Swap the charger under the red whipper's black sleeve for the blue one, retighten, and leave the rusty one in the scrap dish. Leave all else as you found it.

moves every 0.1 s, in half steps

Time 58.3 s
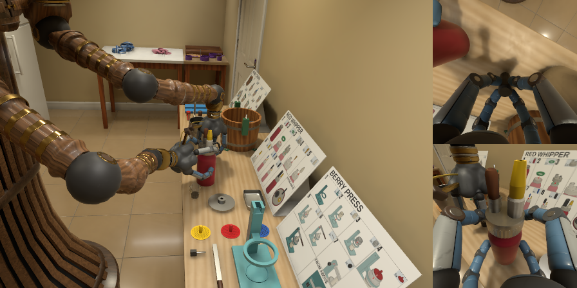C528 R496661528566532568535567434096t500442678i558501678m505557678r444494678e438592388 L503677569500600500403500525026t500523678i523501678m501478678r477500678e441576491

Rt502520494 Lt500497499i496500499m500503499r504500499
Rt502520494 L498500501500504500500t500501500i501500500m500500499r499500500
Rt502520495 L498500501500506500500t500501500i501500500m500499500
Rt502520495 L498500501500504500500t500502499i502500499m500498499r499500499
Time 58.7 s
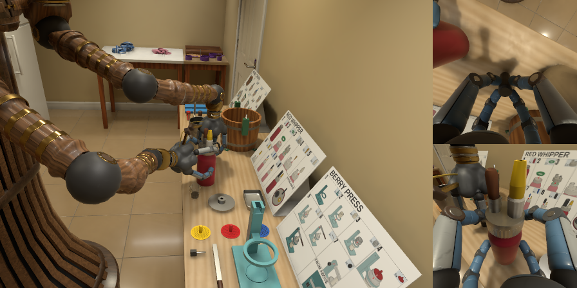C528 R496661528566532568535567434096t500442678i558501678m505557678r444494678e438592388 L503677569500600500404500527029t500525679i524500678m500476678r476500679e440576491

Rt502520494 L499488503t500502500i502500500m500498500r498500500
Rt502520494 L499470503500502500500t500503500i503500500m500498500r498500500
Rt502520494 L498448501t500502500m500498500r498500500e505470496
Rt502520494 L497432499m500498500r498500500e506460493
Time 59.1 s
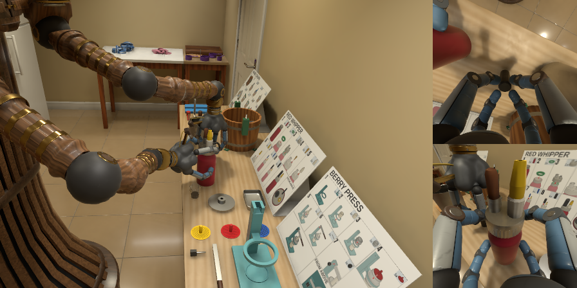C528 R496661528566532568535567434096t500442678i558501678m505557678r444494677e438592388 L503673569500600500404500529033t500527678i526500678m500475678r474500678e441572490

Rt502520494 L497416499500502500500t500501500i502500500m500498500r498500500e503458490
Rt502520495 L498404494500506500500i501500501m500498501e503452490
Rt502520495 L497398488i501500501e499448487
Rt502520494 L495398483498504501500e497446486
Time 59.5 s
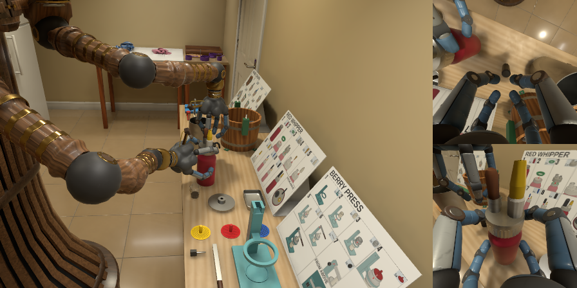C528 R496661528566532568535567434096t500442678i558501678m505557678r444494678e438592388 L503651568501600500405500531037t500528678i528500679m500472678r472500678e440561486

Rt502520494 L494402474498506501500e490446480
Rt502520494 L490406465501506502500r499500501e484454476
Rt502520494e494510500 L488414449501504502500e473458465
Rt502520495 L487424434501504502500e464462458
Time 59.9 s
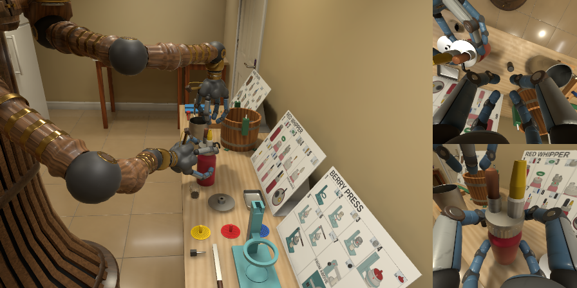C528 R496661528566532568535567434096t500442678i558501678m505557678r444494677e438592388 L501630559501600500406501535037t500528678i529500679m500472679r471500679e435549479

Rt502520495 L483444421501504502500e455470453
Rt502520494 L482464410498506501500
Rt502520494 L482492412498506501500
Rt502520494 L484518422
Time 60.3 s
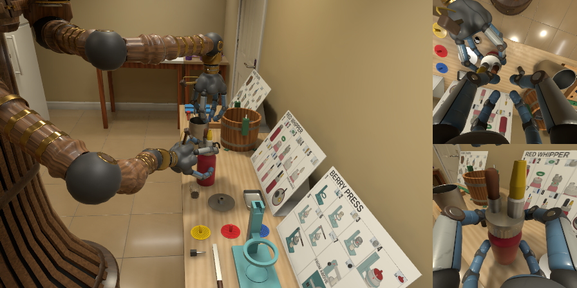C528 R496661528566532568535567434096t500442678i558501678m505557678r444494678e438592388 L497621540501600500408501539037t500528678i529500679m500472679r471500679e423545467

Rt502520494 L490538452501502502500e477522479
Rt502520495 L494546485e497518497
Rt502520495 L498542501498502501500e508520503
Rt502520495 L499532503
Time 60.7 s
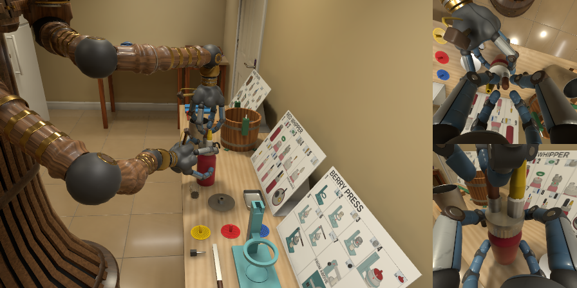C528 R496661528566532568535567434096t500441678i558501678m505557678r444494678e438592388 L496631534500600500408499540037t500528678i529500679m500472679r471500679e419550464

Rt502520494 L499518503
Rt502520494
Rt502520494
Rt502520495
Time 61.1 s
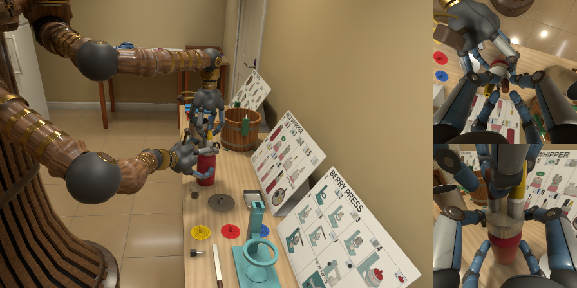C528 R496661528566532568535567434096t500441678i558501678m505557678r444494678e438592388 L496633534500600500408500540037t500528678i529500679m500472679r471500679e419551464

Rt502520495 Lt500499501i498500500m500501501r503500500
Rt502520494 Lt500494501i492500500m500507501r508500500
Rt502520494 L498500501500504500500t500488500i487500500m500512500r513500500
Rt502520494 Lt500492499i493500499m500507499r507500499
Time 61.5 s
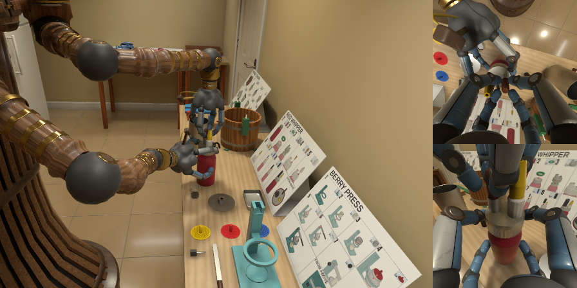C528 R496661528566532568535567434096t500441678i558501678m505557678r444494678e438592388 L496633534500600500409500541025t500522679i522500680m500477680r478500680e419551464

Rt502520495 L497498503500504500500t500495497i493500496m500508496r508500496
Rt502520495 L497498503500506500500t500497500i496500499m500504499r504500499
Rt502520494 Lt500499500i497500499m500503499r503500499
Rt502520494 L499500503499504498500t500496498i493500497m499507497r508500496
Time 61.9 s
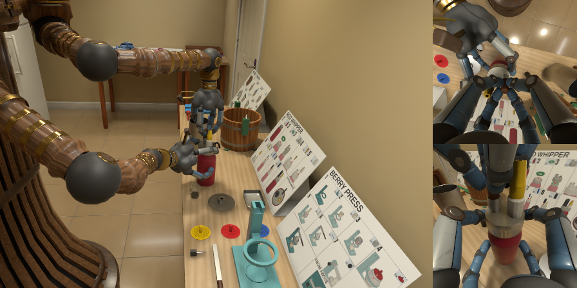C528 R496661528566532568535567434096t500441678i558501678m505557678r444494678e438592388 L496633534500600500410500544016t500518679i517500679m500483679r482500679e419551464

Rt502520494 L499500503499506498500t500492495i488500493m499512493r513500493
Rt502520495 L499498503500506500500i487499493r513500493
Rt502520495
Rt502520494 L499488503500502500500m500511494
